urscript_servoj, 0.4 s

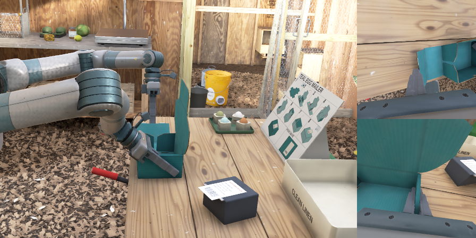R joints 112 24 -127 120 -140 71 -62, 693 -121 876, 77 -5 -63, -6 -100 0, 9. L joints 91 43 -81 86 -76 88 -139, 666 231 912, -2 -30 -95, -5 -95 30, 0. Torso joints 580. Base. Camera 444 -1368 1510, 19 92 -33, 98 -18 5
servoj([1.9496, 0.4218, -2.2209, 2.1001, -2.4499, 1.2329, -1.0843]) # right
rq_move(237) # right
servoj([1.5890, 0.7562, -1.4220, 1.5060, -1.3338, 1.5330, -2.4331]) # left
rq_move(255) # left
set_torso([0.580])
set_base([0.000, 0.000, 0.0000])

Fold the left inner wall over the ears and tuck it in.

servoj([1.9204, 0.4087, -2.2303, 2.0978, -2.4997, 1.2643, -1.0463]) # right
rq_move(255) # right
servoj([1.5796, 0.7369, -1.3516, 1.5203, -1.2205, 1.4467, -2.3946]) # left
rq_move(225) # left
set_torso([0.582])
set_base([0.000, 0.000, -0.0003])
